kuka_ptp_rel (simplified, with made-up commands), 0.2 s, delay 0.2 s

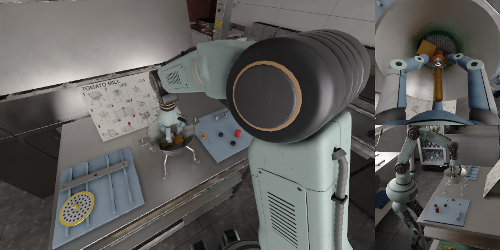R joints -17 16 94 -3 62 -82, 459 135 165, -1 0 -100, -18 98 0, 41, tips 0 -29 147, 25 14 146, -25 14 147. Torso joints 243. Base. Camera 52 186 632, 67 -20 -71, -29 -96 0

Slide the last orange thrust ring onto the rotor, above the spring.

PTP_REL {A1 -0.17, A2 -1.34, A3 -2.36, A4 0.07, A5 3.70, A6 -0.04}
GRIP(42.3)
